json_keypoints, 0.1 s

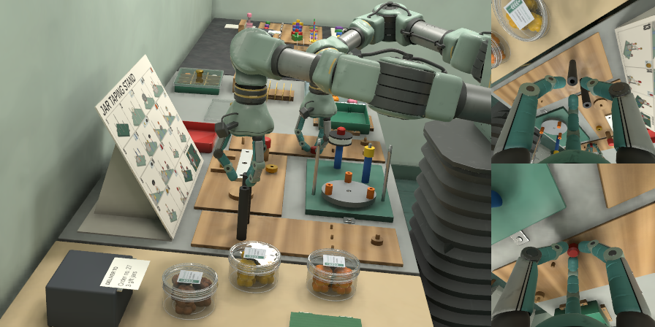R 438 -330 805, 0 0 -100, 52 -86 -1, 20, tips 0 -17 147, 16 9 147, -16 9 147. L 626 168 925, 0 0 -100, 100 -5 0, 28, tips 0 22 146, 19 -11 146, -19 -11 146. Base. Camera 651 1430 1462, -2 -93 -38, -100 0 6
{"right": {"points": [438.6, -330.3, 925.4, 428.0, -312.5, 805.5, 448.7, -347.0, 805.3], "thumb": [0.0, -17.5, 146.7], "index": [15.8, 9.1, 146.9], "middle": [-16.1, 9.2, 147.1]}, "left": {"points": [626.1, 167.6, 1044.8, 649.8, 166.7, 924.8, 602.3, 169.0, 924.8], "thumb": [0.0, 21.8, 146.0], "index": [18.8, -10.7, 146.4], "middle": [-19.2, -10.6, 146.3]}, "base": [0.0, 0.0, 0.000]}

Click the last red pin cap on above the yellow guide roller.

{"right": {"points": [438.4, -330.5, 926.8, 432.5, -320.5, 806.8, 443.7, -339.3, 806.7], "thumb": [0.0, -12.5, 146.7], "index": [10.8, 6.1, 146.9], "middle": [-11.2, 6.8, 147.2]}, "left": {"points": [626.1, 167.6, 1044.7, 649.9, 166.7, 924.7, 602.2, 168.9, 924.7], "thumb": [0.0, 21.9, 146.0], "index": [19.0, -10.7, 146.4], "middle": [-19.3, -10.6, 146.3]}}
